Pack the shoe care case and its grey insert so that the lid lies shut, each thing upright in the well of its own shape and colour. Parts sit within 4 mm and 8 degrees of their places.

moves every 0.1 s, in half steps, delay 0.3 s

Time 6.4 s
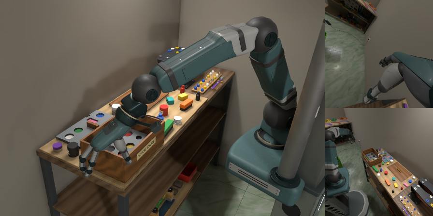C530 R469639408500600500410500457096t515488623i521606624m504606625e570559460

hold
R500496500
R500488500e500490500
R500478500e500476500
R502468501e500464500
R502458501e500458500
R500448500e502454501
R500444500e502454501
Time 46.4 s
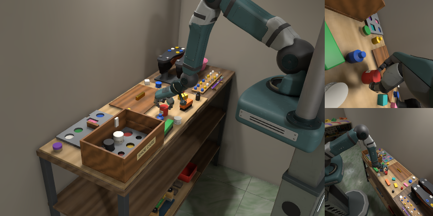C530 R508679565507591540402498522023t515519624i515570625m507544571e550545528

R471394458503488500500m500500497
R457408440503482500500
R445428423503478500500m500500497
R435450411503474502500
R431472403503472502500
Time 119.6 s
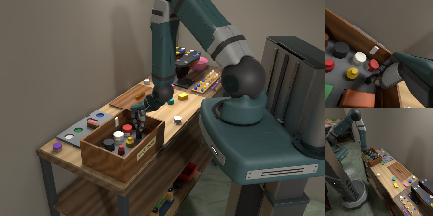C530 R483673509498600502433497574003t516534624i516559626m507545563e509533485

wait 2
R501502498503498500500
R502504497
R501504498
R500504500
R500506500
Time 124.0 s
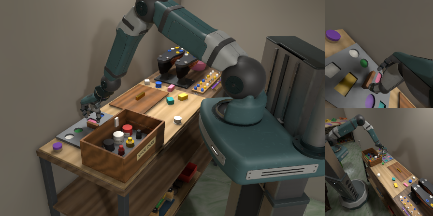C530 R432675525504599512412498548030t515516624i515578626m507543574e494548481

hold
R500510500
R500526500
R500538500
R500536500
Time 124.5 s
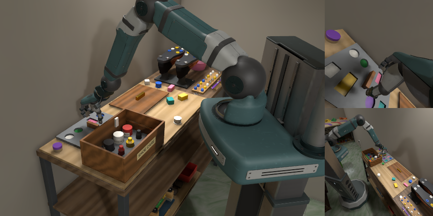C530 R432675525504599512412498548049t515503624i515590626m507543574e494548481

R501526498
hold
R500502500
hold
hold
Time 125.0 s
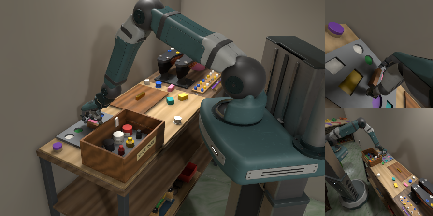C530 R432683525504599511412498548049t515503624i515590626m507543574e492554482

hold
Rt500506500i500497500
hold
Ri500497500
Rt500505500i500496500
Rt500504500
Rt500504500i500497500
Rt500504500i500496500
Rt500499500
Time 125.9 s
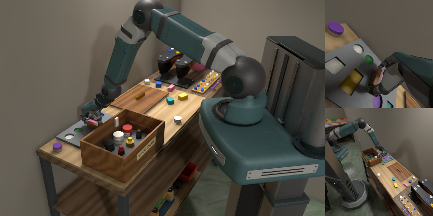C530 R432683525504599512412498548042t515509624i515587626m507543574e492554482

Rt500502500i500498500
Rt501511499i501490499m500500498
Rt501521498i501482498m500500497
Rt502523497i502479497m500500497
R500488500t502524496i502477496m500500497
R500468500m500500497
R502438497m500500497
R508406493t501523496m500500497
R512386487
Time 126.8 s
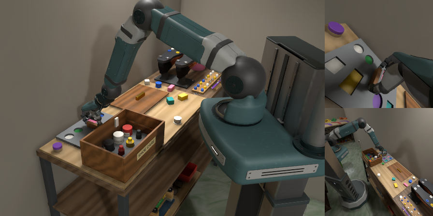C530 R432682525504599511412498548035t515513624i515582625m507543571e492554482

R521378478m500500497
R535386466
R551396453498500499500m500500497
R564420438496500499500
R575448427
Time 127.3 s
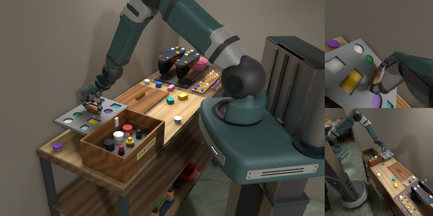C530 R435659523503599512412497548035t516513625i515582625m507543567e500534476

R579474425496500499500m500501498
R577492428
R571504433496500499500
R561512439
R553516447497500498500
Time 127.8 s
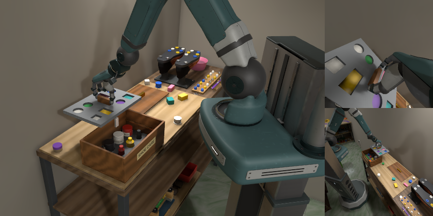C530 R452641507503599510412498548035t516513625i515582625m507544564e514514464

R545522457497500498500
R535528466
R524532475498500499500
R514530485
R508524493
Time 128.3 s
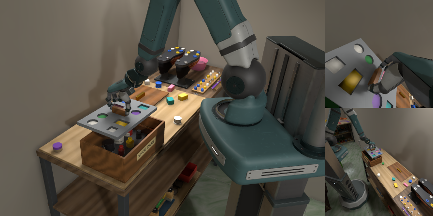C530 R467644492504600508412500548035t516513625i515582625m507544563e518509459

R502516497
hold
hold
hold
hold
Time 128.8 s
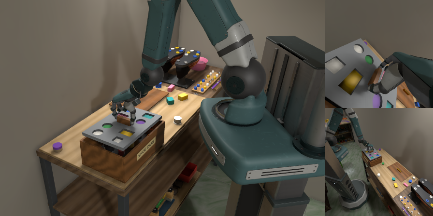C530 R471651488504600507412500548035t516513625i515582625m507544563e514513462

hold
hold
hold
hold
hold
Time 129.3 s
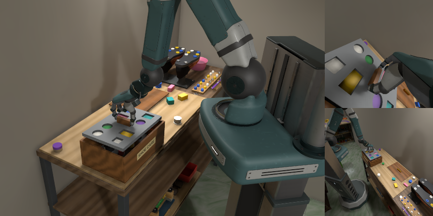C530 R471652488504600507412500548035t516513625i515582625m507544563e514513462

R503500500
R503500500500500497500
hold
R500500500
R501504498500500500500t500524496m500501500
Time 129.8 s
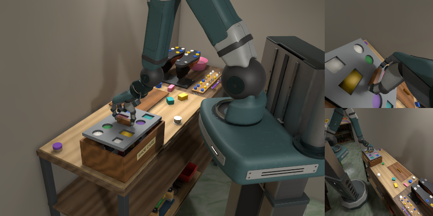C530 R471652488504600507412500548035t516513625i515582625m507544563e514513462

R501508498
R499510502
R496508505
R496508505
R499508504
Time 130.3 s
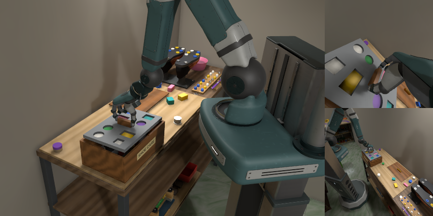C530 R471653488505600506412502548035t515513625i515582625m507545562e513514463

R500508503
R502510501
R503512500
R503516500
R500498500
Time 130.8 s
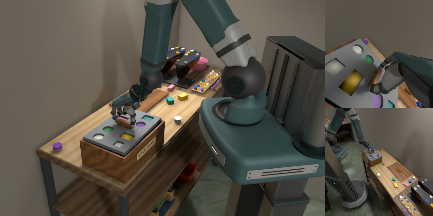C530 R471655489505600507412501548036t514513625i515582625m507545562e511516464

hold
R498494503500500500500
hold
hold
hold
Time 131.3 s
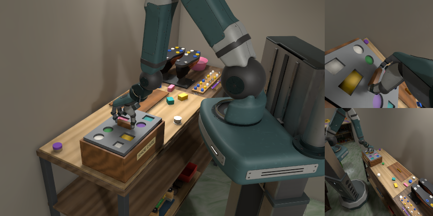C530 R471656489505600506412502548036t515513625i515581625m507545562e511516464

R500488500500500500500
R500478500
R500476500
R500480497
R498488499
hold
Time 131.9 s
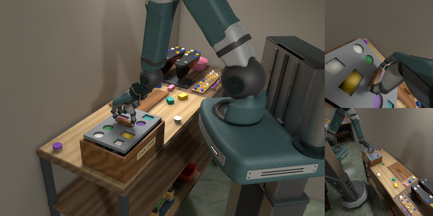C530 R471654490505600506412502548036t514513625i515582625m507545562e512515464

hold
hold
hold
Rt503525495i502478497
hold
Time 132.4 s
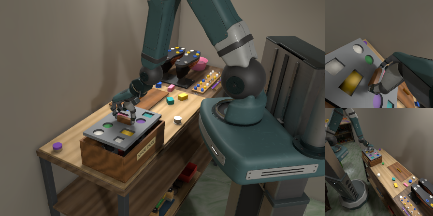C530 R471651489505600506412502548036t514513625i515582625m507545562e514513462

R501500498498502499500
hold
R500500497498502499500
R500500497497502498500t502523496
R500502497
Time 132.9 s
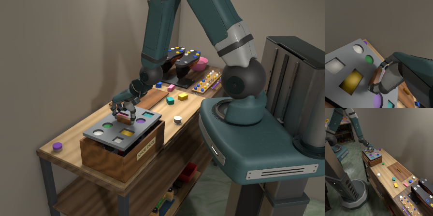C530 R471651489506600506412502548035t515514624i515583625m507545562e514513462

R500504497498502499500
R500506497
R500508497
R500508500500500500500
R498508503
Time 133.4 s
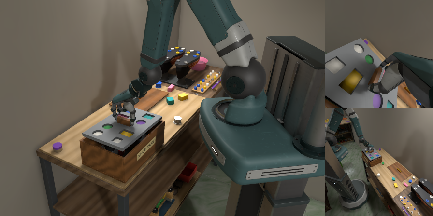C530 R471652489507600504413504549035t516514624i515583625m507545562e514513462

R496508505
R499508504500502500500
R500508503
R500510503
R499510502
